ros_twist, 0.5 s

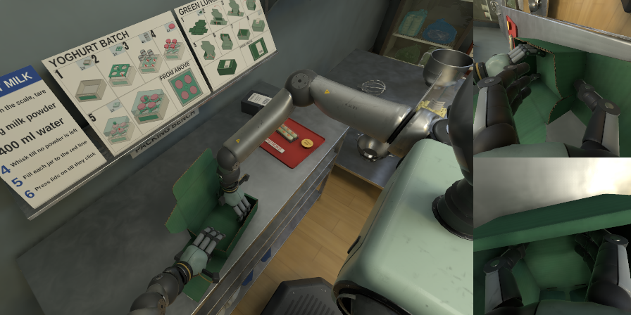R 521 -35 20, -1 0 -100, -100 -2 1, 76, tips 0 -47 145, 23 46 147, 0 46 147, -23 46 147. L 462 131 74, 11 -82 -56, -8 55 -83, 72, tips 0 46 145, 23 -44 147, 0 -43 147, -23 -44 147. Base. Camera 174 314 886, 44 -49 -76, -77 -63 -4

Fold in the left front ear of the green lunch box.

right_twist: {linear: {x: 0.000, y: 0.000, z: 0.000}, angular: {x: 0.00, y: 0.00, z: 0.00}}
right_gripper: {position: 0.079}
right_thumb: {thumb_x: 0.000, thumb_y: -0.002, thumb_z: 0.001}
right_index: {index_x: 0.000, index_y: 0.000, index_z: -0.002}
right_middle: {middle_x: 0.000, middle_y: 0.000, middle_z: 0.000}
right_ring: {ring_x: 0.000, ring_y: 0.000, ring_z: 0.000}
left_twist: {linear: {x: -0.007, y: -0.116, z: 0.000}, angular: {x: 0.00, y: 0.00, z: 0.00}}
left_gripper: {position: 0.072}
left_thumb: {thumb_x: 0.000, thumb_y: 0.000, thumb_z: 0.000}
left_index: {index_x: 0.000, index_y: 0.000, index_z: 0.000}
left_middle: {middle_x: 0.000, middle_y: 0.000, middle_z: 0.000}
left_ring: {ring_x: 0.000, ring_y: 0.000, ring_z: 0.000}
cmd_vel: {linear: {x: 0.000, y: 0.000}, angular: {z: 0.000}}
